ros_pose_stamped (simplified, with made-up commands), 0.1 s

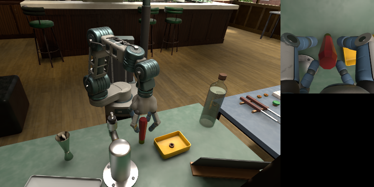R 451 71 1038, -1 0 -100, 70 71 -1, 64, tips 0 -42 157, 42 0 157, 0 42 157, -41 0 158. Base. Camera 987 -54 1556, -82 16 -55, 17 98 4
pose: {position: {x: 0.4506, y: 0.0710, z: 1.0381}, orientation: {x: -0.378, y: -0.926, z: 0.003, w: 0.002}}
gripper: {position: 0.0642}
thumb: {thumb_x: 0.0000, thumb_y: -0.0416, thumb_z: 0.1574}
index: {index_x: 0.0417, index_y: 0.0000, index_z: 0.1574}
middle: {middle_x: 0.0000, middle_y: 0.0416, middle_z: 0.1573}
ring: {ring_x: -0.0410, ring_y: 0.0000, ring_z: 0.1577}
base: {forward: 0.0000, left: 0.0000, turn_left: 0.000}

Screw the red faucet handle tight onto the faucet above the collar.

pose: {position: {x: 0.4507, y: 0.0711, z: 1.0101}, orientation: {x: -0.296, y: -0.955, z: -0.003, w: 0.001}}
gripper: {position: 0.0467}
thumb: {thumb_x: 0.0000, thumb_y: -0.0306, thumb_z: 0.1574}
index: {index_x: 0.0307, index_y: 0.0000, index_z: 0.1574}
middle: {middle_x: 0.0000, middle_y: 0.0305, middle_z: 0.1573}
ring: {ring_x: -0.0350, ring_y: 0.0000, ring_z: 0.1577}
base: {forward: 0.0001, left: 0.0000, turn_left: 0.000}
